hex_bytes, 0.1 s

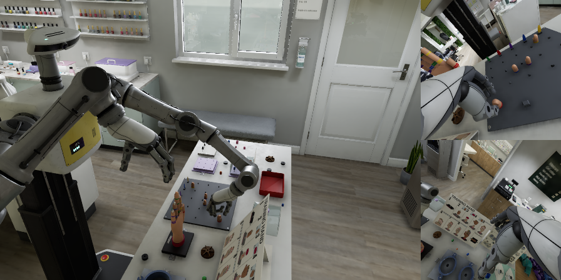R -155 429 608, 0 100 0, 97 0 -24, 104, tips 9 -10 133, 25 112 135, 7 113 135, -11 113 131. L 51 906 958, 0 100 0, 100 0 0, 26, tips 15 -29 134, 25 -71 135, 7 -72 135, -11 -43 71. Base. Camera 951, 1 49 87, 100 -1 0

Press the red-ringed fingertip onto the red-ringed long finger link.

8008008008008008000008008008008008008008008008008008008008187F385A800800800BF0800800800800800800800800800800800800800800800
